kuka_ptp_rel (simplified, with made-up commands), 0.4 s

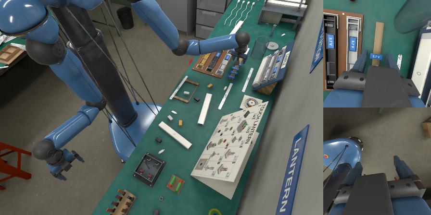R joints 72 -11 127 0 -113 -72, 167 -483 68, 1 -5 -100, 0 -100 5, 94. L joints 34 24 77 -19 -89 58, 486 583 46, -3 38 -93, 100 7 0, 55. Torso joints 599. Base. Camera 727 -350 908, -41 37 -83, 78 61 -12

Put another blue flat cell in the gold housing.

R: PTP_REL {A1 -0.09, A2 -0.01, A3 0.02, A4 -0.04, A5 0.00, A6 0.08}
L: PTP_REL {A1 -0.03, A2 0.05, A3 -0.92, A4 -0.01, A5 0.78, A6 0.30}
